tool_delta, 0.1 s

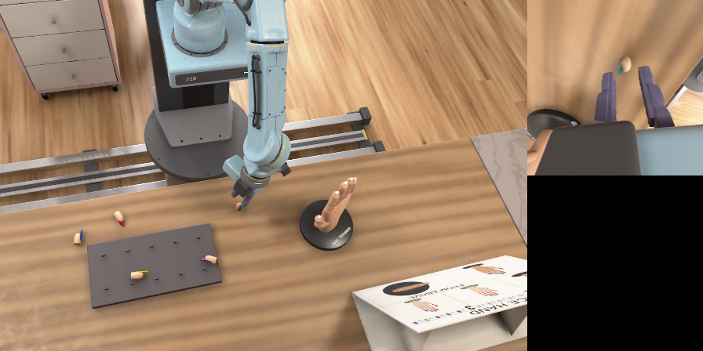R 58 1070 539, -19 96 -19, -69 1 72, 24. Base. Camera 1129, 9 87 49, 100 -10 0

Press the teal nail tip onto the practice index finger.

R500500500
